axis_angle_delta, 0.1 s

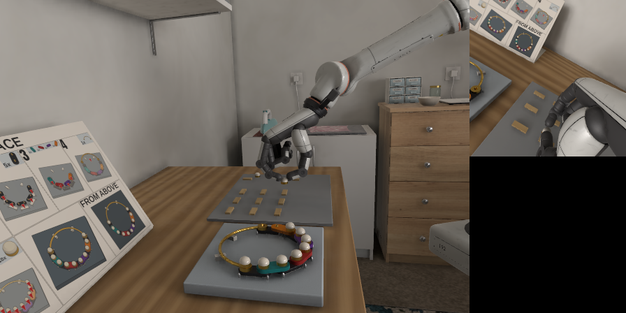R 549 -185 74, 7 18 -98, 92 -38 0, 2, tips 24 50 155, 26 81 157, 9 64 89, -15 61 80, -31 59 72. Base. Camera 812 626 334, -17 -96 -22, -98 18 -6

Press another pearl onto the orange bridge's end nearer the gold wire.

position: 2.9 6.7 0.0; rotation: 0.10 -0.13 0.99 6.1; gripper: 0.0; thumb: 0.1 1.1 -0.5; index: 0.2 -1.0 -0.5; middle: 0.0 0.0 0.0; ring: 0.0 0.1 0.0; little: 0.1 0.0 0.0
base: 0.0 0.0 0.0
